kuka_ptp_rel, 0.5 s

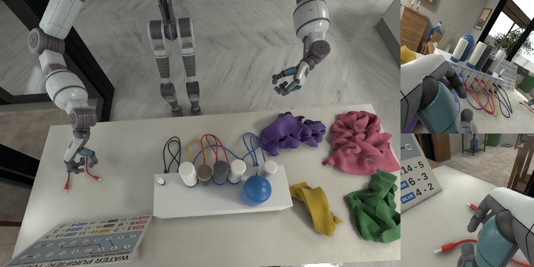R joints 41 49 -48 94 11 -67 119, 754 -392 43, 45 22 -87, 43 -90 -1, 11, tips 24 36 133, 26 80 135, 9 54 92. L joints -26 64 19 97 -28 48 146, 473 486 190, 8 -90 -43, -98 0 -18, 12, tips 24 -35 133, 26 -81 135, 8 -55 93. Torso joints 554. Base. Camera 1054 165 970, -43 -2 -90, 5 100 -5

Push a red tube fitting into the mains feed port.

R: PTP_REL {A1 -0.91, A2 3.17, A3 -0.82, A4 -0.83, A5 1.88, A6 12.03, A7 -3.18}
R: GRIP(11.5)
L: PTP_REL {A1 0.13, A2 0.01, A3 -0.25, A4 -0.15, A5 -0.01, A6 0.03, A7 -0.02}
L: GRIP(12.4)
